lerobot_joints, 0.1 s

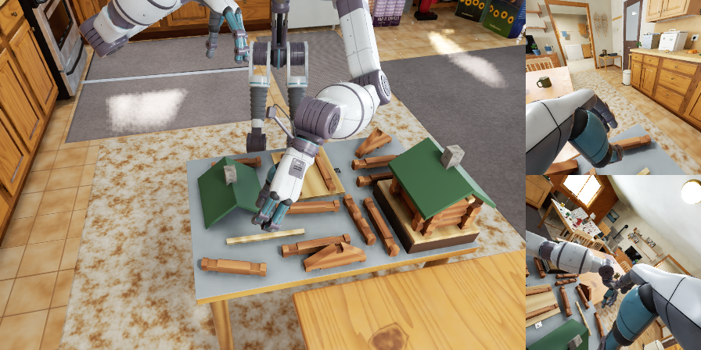R joints 79 53 -31 133 64 -80 17, 619 -151 423, 34 4 -94, 69 67 28, 119, tips 21 -14 152, 30 130 154, 6 130 155. L joints 75 11 -36 76 35 -66 43, 931 -55 182, 3 -48 -88, -100 0 -3, 36, tips 21 -29 153, 30 -86 154, 6 -86 154. Torso joints 471. Base. Camera 1473 -38 823, -72 -2 -69, -2 100 0
{"right_j1.pos": 79.4, "right_j2.pos": 52.9, "right_j3.pos": -31.3, "right_j4.pos": 133.4, "right_j5.pos": 63.7, "right_j6.pos": -79.6, "right_j7.pos": 17.1, "right_grip.pos": 100, "right_thumb_x.pos": 21.3, "right_thumb_y.pos": -13.6, "right_thumb_z.pos": 151.9, "right_index_x.pos": 29.9, "right_index_y.pos": 129.6, "right_index_z.pos": 153.6, "right_middle_x.pos": 5.7, "right_middle_y.pos": 130.3, "right_middle_z.pos": 154.5, "left_j1.pos": 74.9, "left_j2.pos": 11.2, "left_j3.pos": -36.1, "left_j4.pos": 75.8, "left_j5.pos": 35.1, "left_j6.pos": -65.6, "left_j7.pos": 43.2, "left_grip.pos": 30, "left_thumb_x.pos": 21.2, "left_thumb_y.pos": -29.4, "left_thumb_z.pos": 153.5, "left_index_x.pos": 29.7, "left_index_y.pos": -85.5, "left_index_z.pos": 154.3, "left_middle_x.pos": 6.0, "left_middle_y.pos": -86.5, "left_middle_z.pos": 154.2, "t1.pos": 470.7, "forward.pos": 0.0, "left.pos": 0.0, "turn_left.pos": 0.0}

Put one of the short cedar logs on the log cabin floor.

{"right_j1.pos": 79.3, "right_j2.pos": 53.0, "right_j3.pos": -31.2, "right_j4.pos": 133.4, "right_j5.pos": 63.8, "right_j6.pos": -79.5, "right_j7.pos": 17.1, "right_grip.pos": 100, "right_thumb_x.pos": 21.2, "right_thumb_y.pos": -13.5, "right_thumb_z.pos": 151.9, "right_index_x.pos": 30.0, "right_index_y.pos": 129.5, "right_index_z.pos": 153.6, "right_middle_x.pos": 5.7, "right_middle_y.pos": 130.2, "right_middle_z.pos": 154.5, "left_j1.pos": 78.5, "left_j2.pos": 6.4, "left_j3.pos": -38.6, "left_j4.pos": 65.4, "left_j5.pos": 34.8, "left_j6.pos": -62.7, "left_j7.pos": 38.5, "left_grip.pos": 30, "left_thumb_x.pos": 21.8, "left_thumb_y.pos": -29.9, "left_thumb_z.pos": 152.7, "left_index_x.pos": 29.6, "left_index_y.pos": -85.7, "left_index_z.pos": 154.4, "left_middle_x.pos": 6.0, "left_middle_y.pos": -86.7, "left_middle_z.pos": 154.1, "t1.pos": 470.7, "forward.pos": 0.0, "left.pos": -0.3, "turn_left.pos": 0.0}
